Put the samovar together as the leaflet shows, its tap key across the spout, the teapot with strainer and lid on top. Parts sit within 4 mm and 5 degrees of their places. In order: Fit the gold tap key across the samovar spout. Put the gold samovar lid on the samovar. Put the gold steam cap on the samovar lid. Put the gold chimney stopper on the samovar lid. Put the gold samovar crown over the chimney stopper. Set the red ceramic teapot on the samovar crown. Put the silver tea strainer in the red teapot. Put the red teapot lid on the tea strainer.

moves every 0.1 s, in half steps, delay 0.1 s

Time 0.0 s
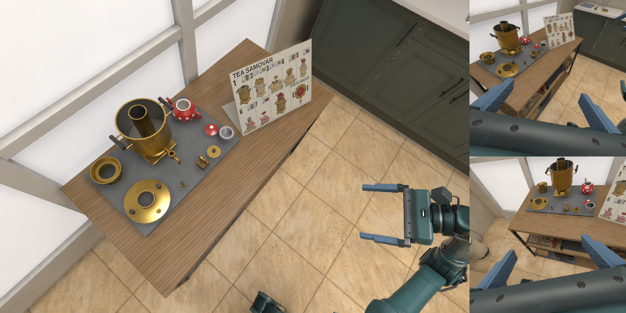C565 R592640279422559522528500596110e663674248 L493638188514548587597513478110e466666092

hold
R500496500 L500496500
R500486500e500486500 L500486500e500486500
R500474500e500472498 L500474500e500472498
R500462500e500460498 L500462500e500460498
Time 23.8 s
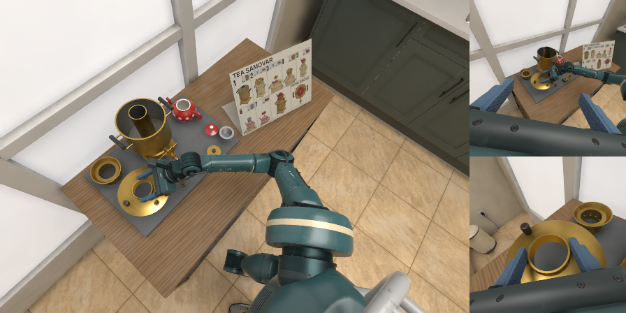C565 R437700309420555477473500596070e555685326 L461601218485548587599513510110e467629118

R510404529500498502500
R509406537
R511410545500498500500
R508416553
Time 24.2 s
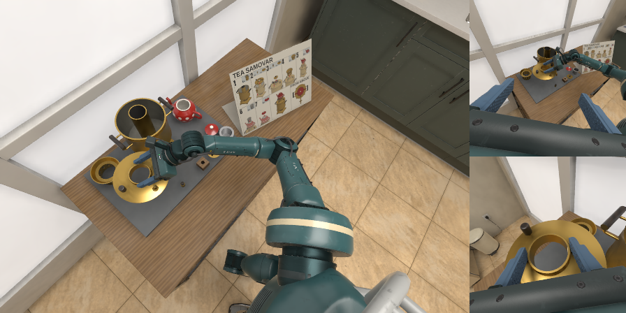C565 R439679316420554476471500596070e555675334 L461601218485548587599513510110e467629118

R505420563e493464519
R505430571
R502440578
R499454588
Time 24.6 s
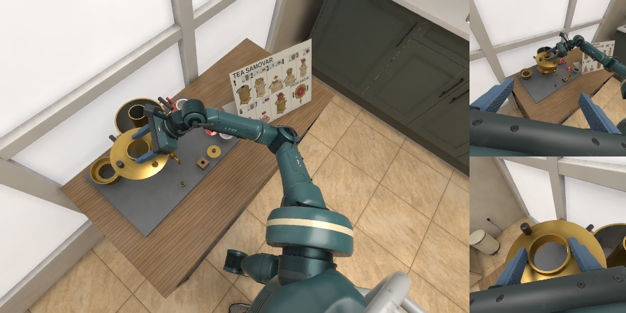C565 R441663330420554475471501596070e553666339 L461601218485548587599513510110e467629118

R497468594
R493486598
R491500598
R489512593500502500500
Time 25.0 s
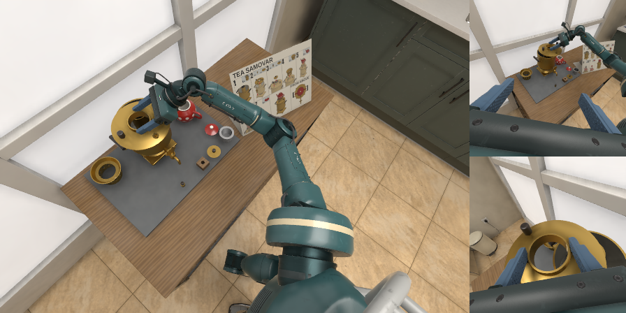C565 R440657351420554475470501596070e549660342 L461601218485548587599513510110e467629118

R488522583500504500500
R487524561
R489520537
R493510517
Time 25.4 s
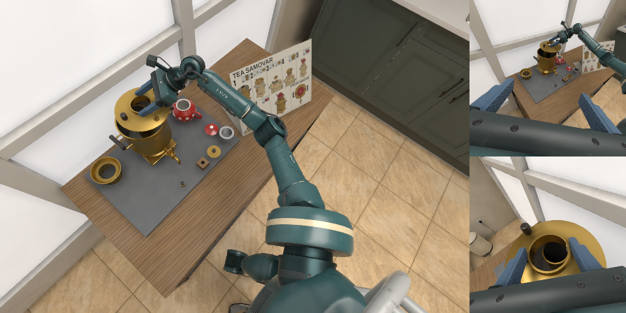C565 R438662367419554475472502596070e542658341 L461601218485548586599513510110e467629118

hold
hold
hold
hold
R486498495500500502500
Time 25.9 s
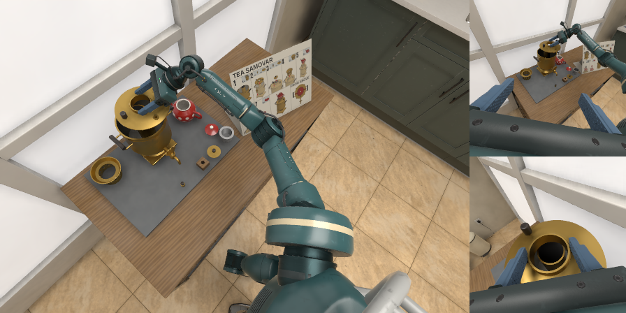C565 R437663368419554476472501596070e540658341 L461601218485548587599513510110e467629118

R473500490
R475506490
R486514495
R496518498500500502500
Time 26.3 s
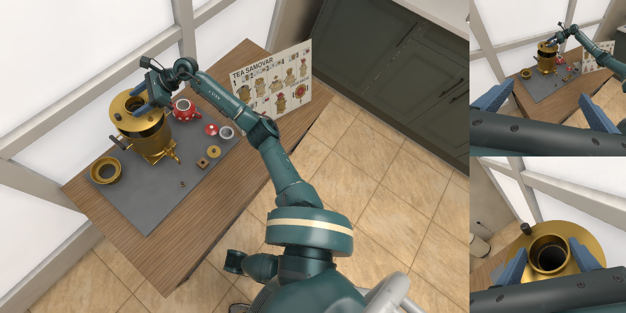C565 R433664367419553476472501596070e536659340 L461602218485548587599513510110e467629118

R498516500
R500514500
R500516500
R500526500e498516494
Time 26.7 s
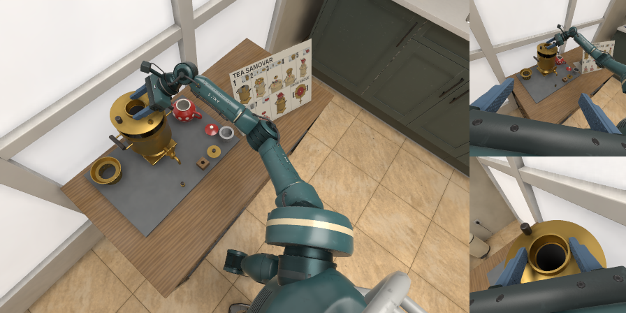C565 R432668366419553476472501596070e536661339 L461601218485548587599513510110e467629118

R500536500
R500536500
R502526500
R502514498
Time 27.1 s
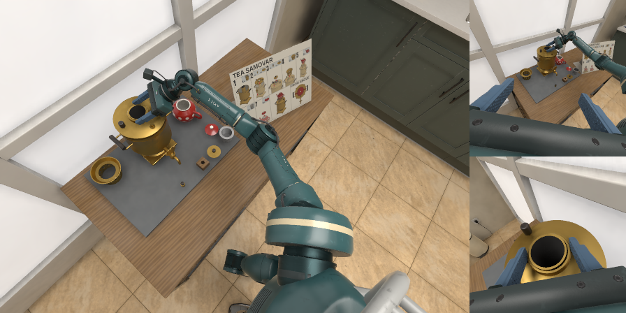C565 R432675367419553476472501596070e537664338 L461601218485548587599513510110e467629118

hold
hold
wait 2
R500500500500500500510
R500500500500500500508
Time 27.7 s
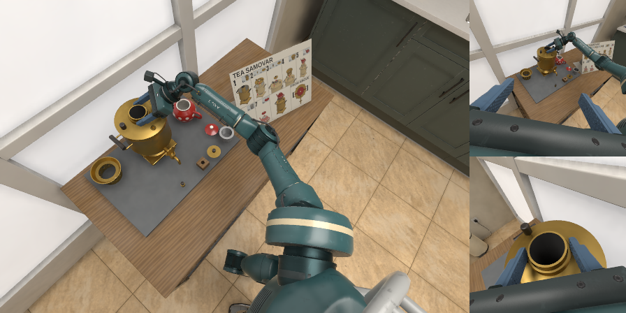C565 R432677366419553476472501596070e537665338 L461601218485548587599513510110e467629118

hold
hold
R508496503
R522486506
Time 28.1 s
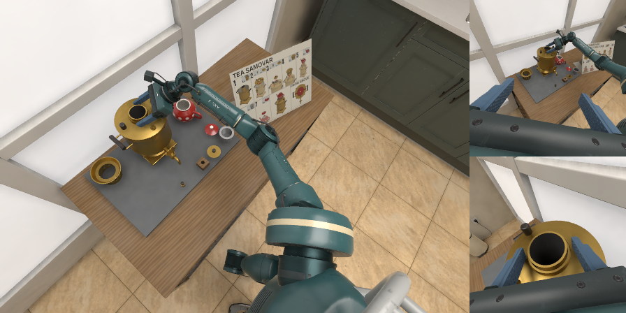C565 R432676366419553476472501596078e537665338 L461601218485548587599513510110e467629118

R539474509
R557462510
R570458499500504498460e571486513
R574460480500506496460e582492506
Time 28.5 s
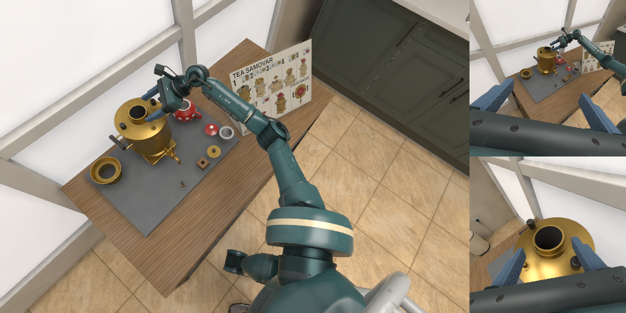C565 R442670368419553476473501596078e545663340 L461601218485548587599513510110e467629118

R572474455500508496460e583508494
R567494439500512496500e576536478
R561522434500514496500e567560461
R557546436500516498500
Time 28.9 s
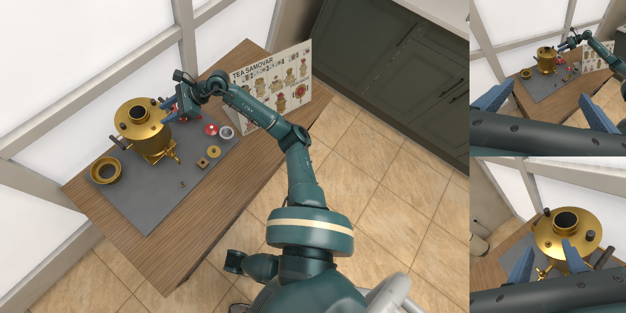C565 R457666357419556483480500598043e562665339 L461601218485548587599513510110e467629118

R551562442500516500500
R544572445500514502500
R536578451500512500500
R532584452500510500500
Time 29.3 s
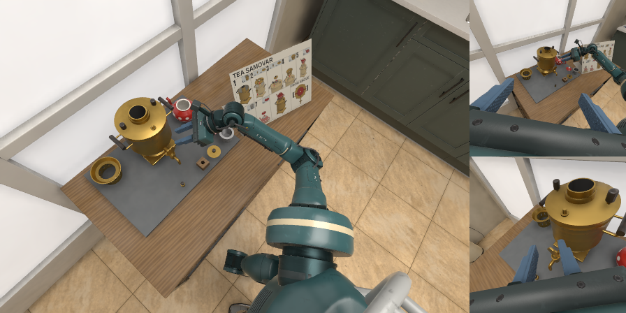C565 R468680345417556493492500600034e576680326 L461601218485548587599513510110e467629118

R528586454500508500500
R525588456500508500500
R523590456498508500500
R519590455498508498500
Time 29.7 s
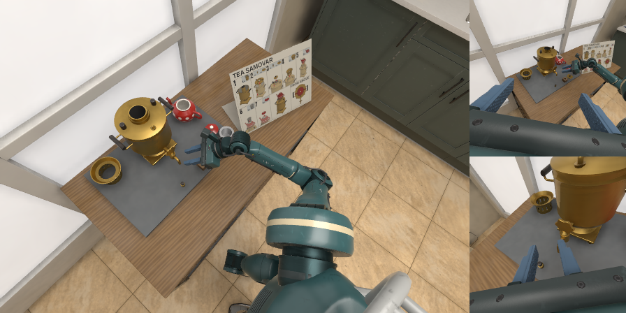C565 R474700335417556499499500600034e586689311 L461601218485548587599513510110e467629118

R515588455500508498500
R513584457500506498500
R509572465500506498500
R504554474500504498500
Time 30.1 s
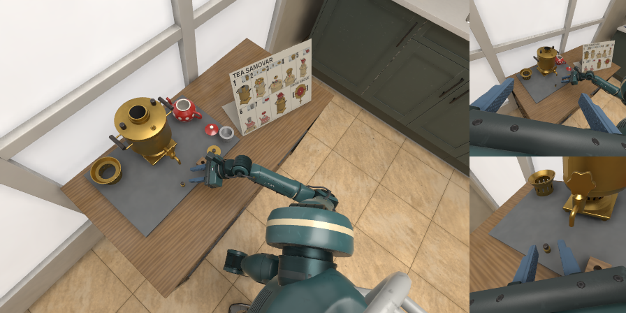C565 R477719325418557503504500600034e591694295 L461601218485548587599513510110e467629118

R501532484
R500514494
hold
hold
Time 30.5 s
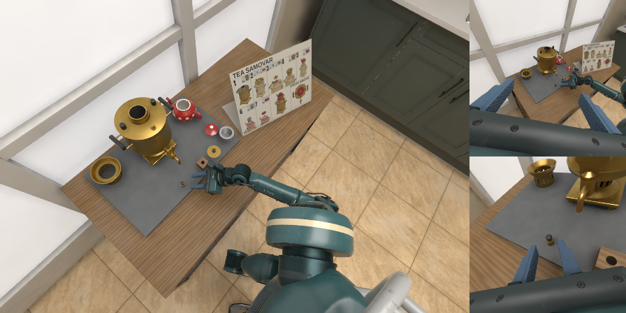C565 R477725323418557504505500600034e592696290 L461601218485548587599513510110e467629118

hold
R490504503500500498500
R482512505
R472522504500498498500
R464526503
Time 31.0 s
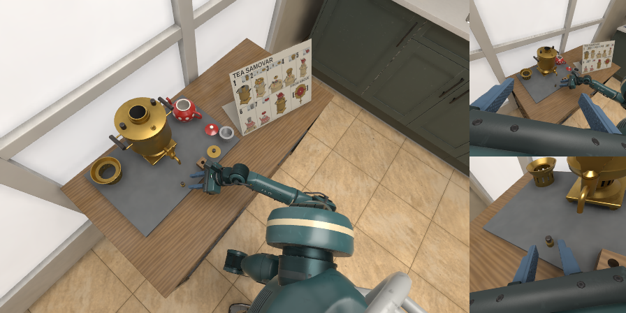C565 R475726323419558504505500600034e589697291 L461601218485548587599513510110e467629118

R462526501
R466524501
R476518500
R484512501
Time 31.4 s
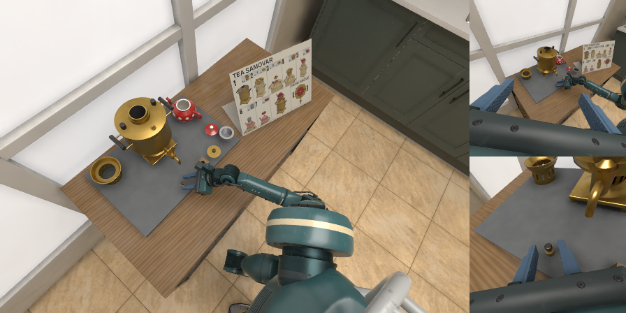C565 R467732324419559504504500600034e582701292 L461601218485548587599513510110e467629118

hold
R498500500
R500500500500500500472
hold
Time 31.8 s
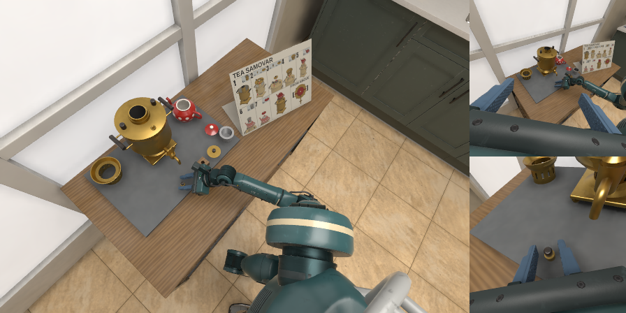C565 R465734324419559504504500600034e579701292 L461601218485548587599513510110e467629118

R498500500
hold
hold
hold
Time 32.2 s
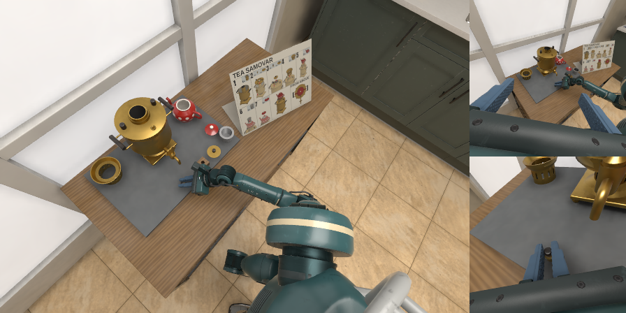C565 R465734324419559504504500600012e579701293 L461601218485548587599513510110e467629118

hold
hold
R502484502
R502464504
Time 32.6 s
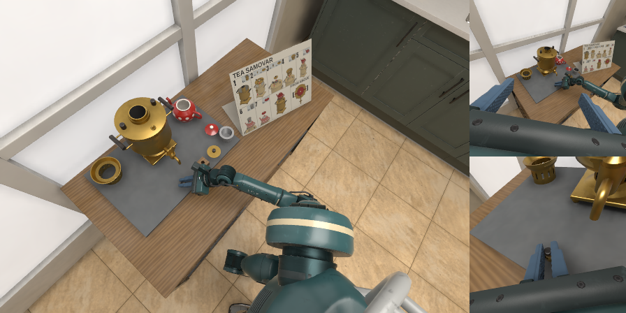C565 R465732324419559504505500600012e579701293 L461601218485548587599513510110e467629118

R501438514500502500500
R500418524500506500500
R497408534500508500500
R495406540500508500500
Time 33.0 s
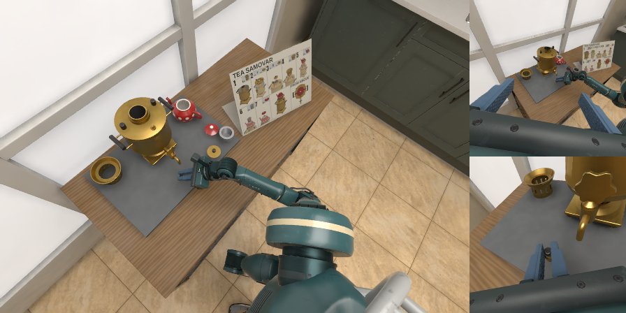C565 R465718328419559506507500600012e579701295 L461601218485548587599513510110e467629118

R493406542500506500500
R493406542500506500500
R493406542500506500500
R495406542500506500500
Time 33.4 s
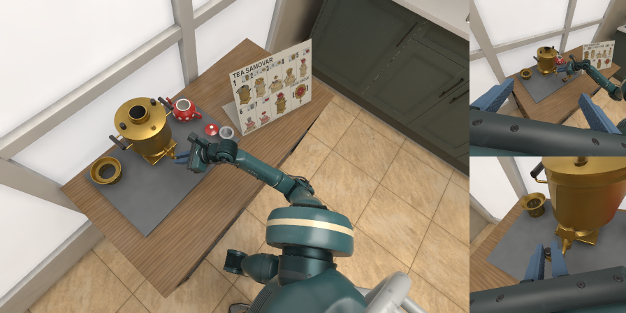C565 R464695338420559511513500599012e571696309 L461601218485548587599513510110e467629118

R497408544
R497410544500502500500
R490412547500502500500
R480422549
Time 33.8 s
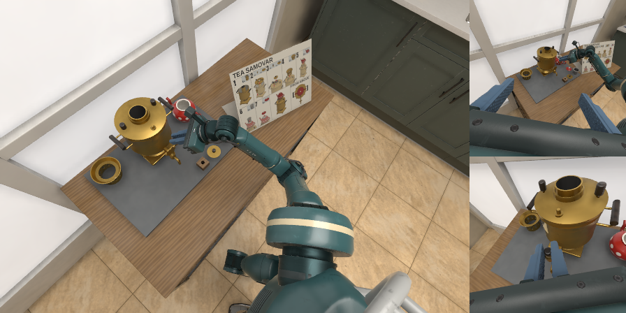C565 R463677346420559512515500599012e566691319 L461601218485548587599513510110e467629118

R461448543
R445476534
R446496520
R459506511
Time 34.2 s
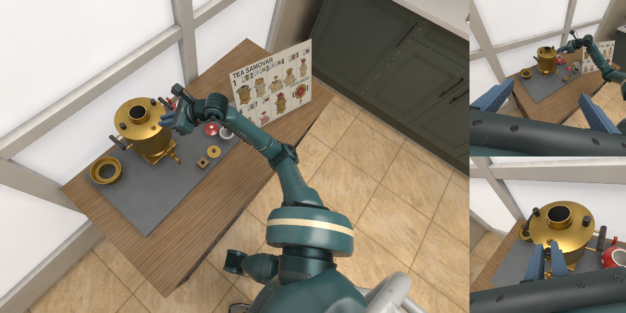C565 R454667355420559513516500599012e557681330 L461601218485548587599513510110e467629118

R478506504
hold
hold
hold
hold
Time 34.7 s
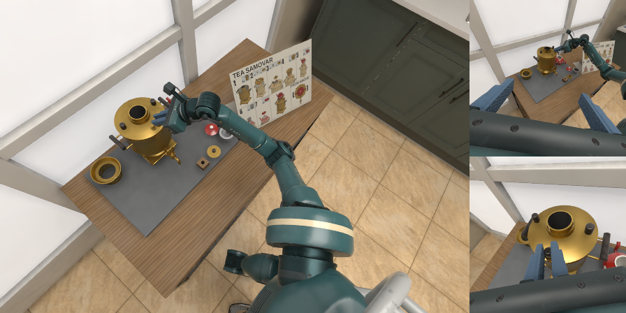C565 R450668356420559513516500599012e553679331 L461601218485548587599513510110e467629118

R486500501500502500500
R474500502
R472502502
R478506502502500502500
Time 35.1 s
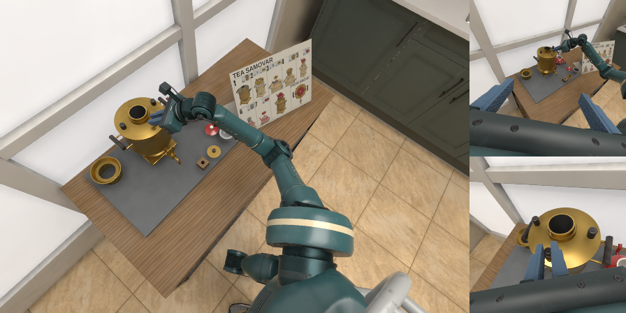C565 R446668356420559513517500599012e551678332 L461601218485548587599513510110e467629118

R488508501
R496512500e494510494
R500516500
R500516500
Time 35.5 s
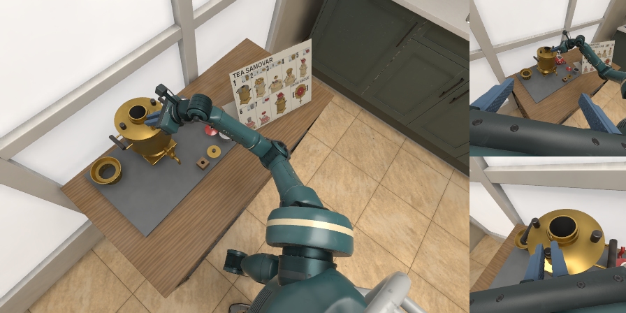C565 R444670356420558514517499599012e549679331 L461602218485548587599513510110e467629118

R500516500
R500516500
R500512500
hold
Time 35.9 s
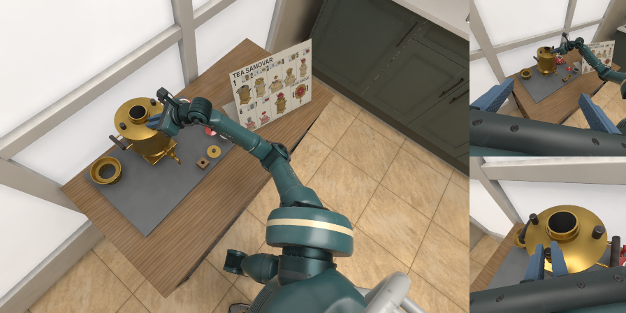C565 R444674356420558514517499599012e550681330 L461601218485548587599513510110e466629118

hold
R500500500500502498514
hold
R500498500500500500500
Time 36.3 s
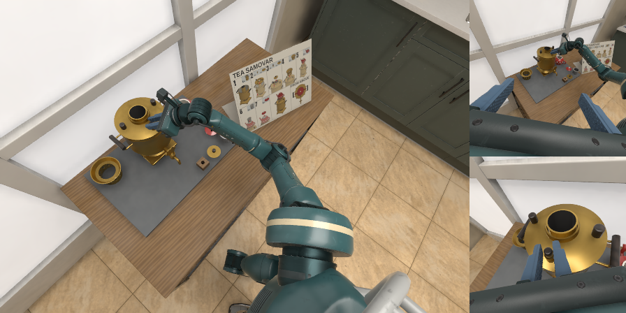C565 R444674357420559515518499598022e550681330 L461601218485548587599513510110e466629118

hold
R502498500
R514490497
R533482494
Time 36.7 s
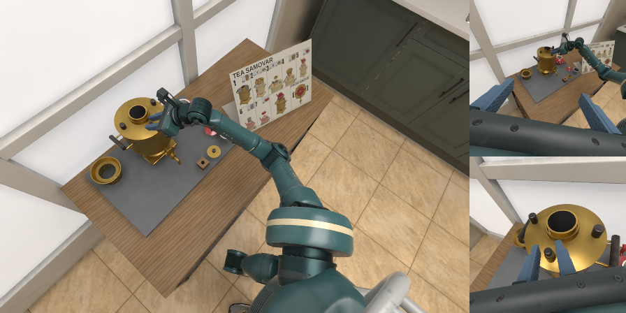C565 R445674356420559514517499598026e550681330 L461601218485548587599513510110e466629118

R551484494500504500500
R563498493500508502512
R573524491500510502500e557542456
R583550492500512502500
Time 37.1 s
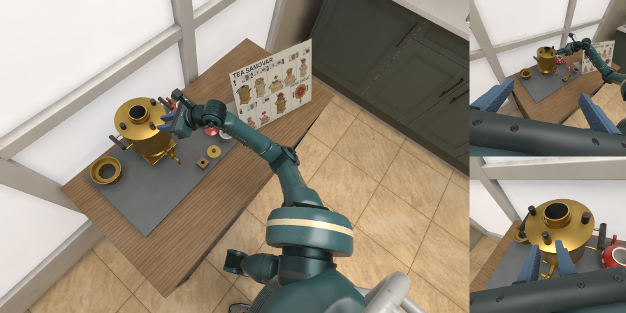C565 R456672355420557518521499598026e558683328 L461601218485548587599513510110e467629118

R583566492500514502500
R579574494500516502500
R572580499500518500500
R570582503500518500500
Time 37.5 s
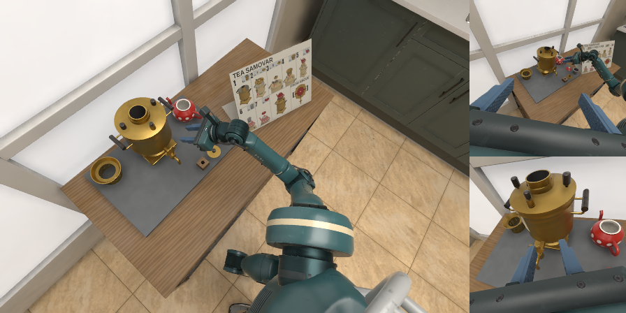C565 R474687353422556526532500595038e573694312 L461601218485548587599513510110e467629118

R570584505500516500500
R570584507500512500500
R570582507500510500500
R572580505500508500500
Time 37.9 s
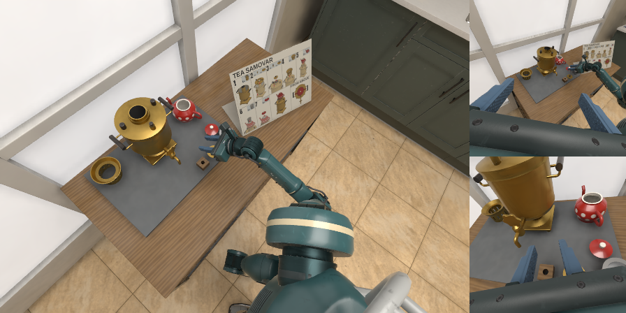C565 R489705354425556535542500591038e586698294 L461601218485548587599513510110e467629118

R570578505500508500500
R564572507500508500500
R548558506500506500500
R532540504500506500500
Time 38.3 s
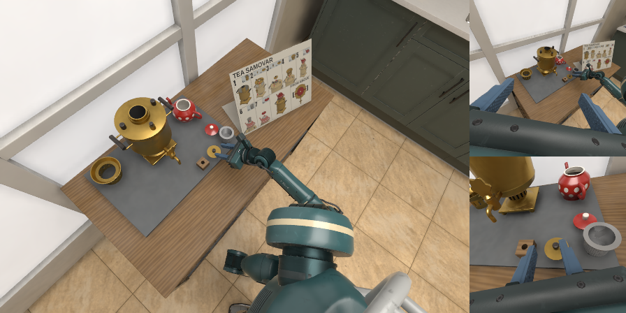C565 R504722356427556539547500588038e596696281 L461601218485548587599513510110e467629118

R516520501
R504506500
hold
hold
R492506505
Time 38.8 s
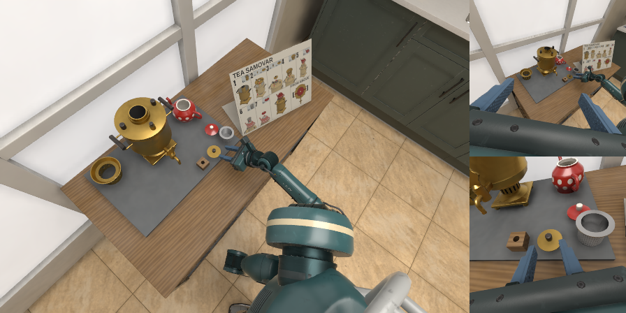C565 R507725356428556540549500587038e598695278 L461601218485548587599513510110e467629118

R483512511
R473520516
R466526520
R464526519498500500500
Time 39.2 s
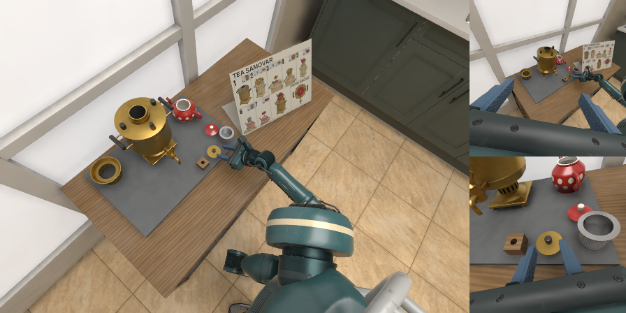C565 R504728358428556540549500587038e595697280 L461601218485548587599513510110e467629118

R469524518
R477518512
R485512507500500500469
R492506503
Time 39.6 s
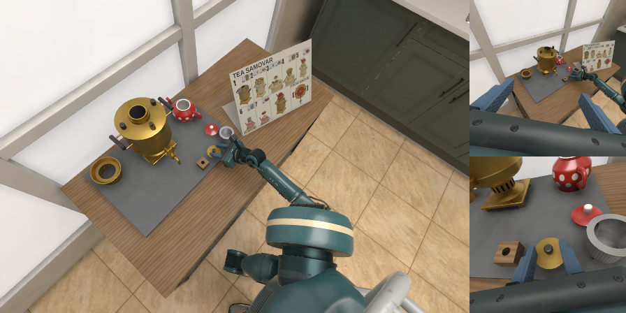C565 R497733362428556540549501587038e588700284 L461601218485548587599513510110e467629118

hold
hold
R500500500
hold
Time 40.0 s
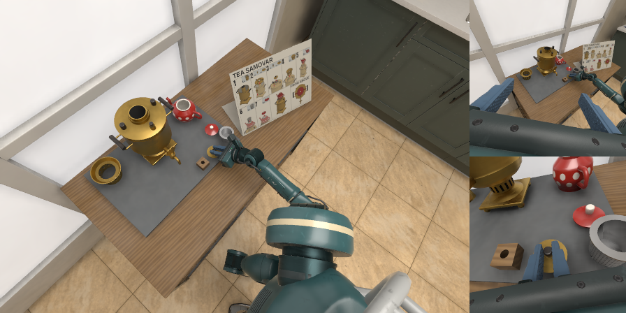C565 R496734362428556540549501587014e587700285 L461601218485548587599513510110e467629118

hold
R496482500
R490462499500498500500
R474438500
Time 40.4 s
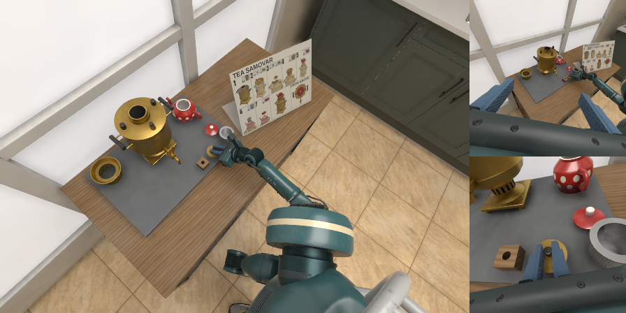C565 R495731362428556540549501587014e587700285 L461601218485548587599513510110e467629118

R460420499
R454412497
R452408496
R450406496500496500500
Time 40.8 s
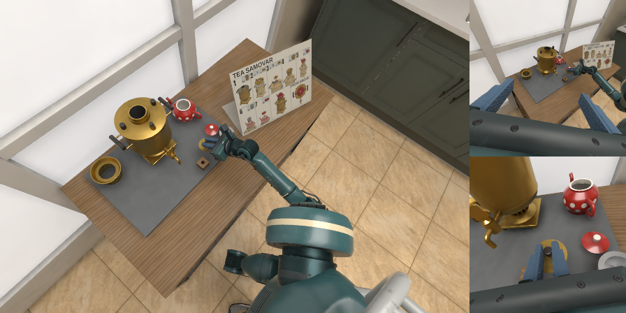C565 R487714362427556539548501588014e582701290 L461601218485548587599513510110e467629118

R450406496500492500500
R452406496500486500500
R454406497500482500500
R450408498500482500500
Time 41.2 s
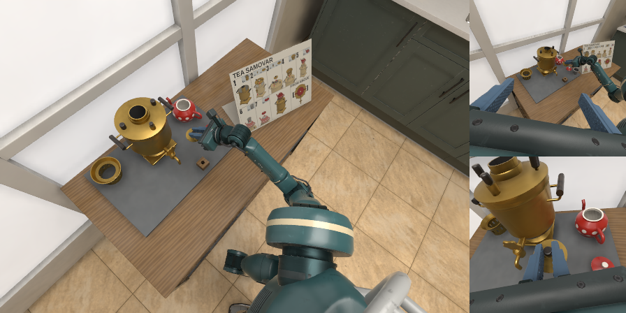C565 R476693361425557534541501591014e573699303 L461601218485548587599513510110e467629118

R442410498500484502500
R436416499500488502500
R432422503500490500500
R425432506500492500500
